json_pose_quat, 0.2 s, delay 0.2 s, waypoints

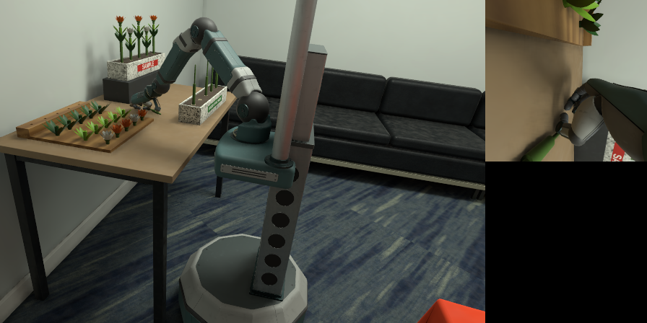R 644 -371 762, 15 -67 -73, 98 19 2, 1, tips 18 35 107, 19 59 108, 7 44 74. Base. Camera -68 1117 1281, 11 -90 -43, -98 -18 11
{"arm": {"position": [0.644, -0.371, 0.762], "rotation": [0.292, 0.594, 0.714, -0.227], "gripper": 0.001, "thumb": [0.018, 0.035, 0.107], "index": [0.019, 0.059, 0.108], "middle": [0.007, 0.044, 0.074]}, "base": [0.000, 0.000, 0.000]}

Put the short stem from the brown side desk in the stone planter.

{"arm": {"position": [0.644, -0.370, 0.769], "rotation": [0.294, 0.594, 0.714, -0.227], "gripper": 0.003}}
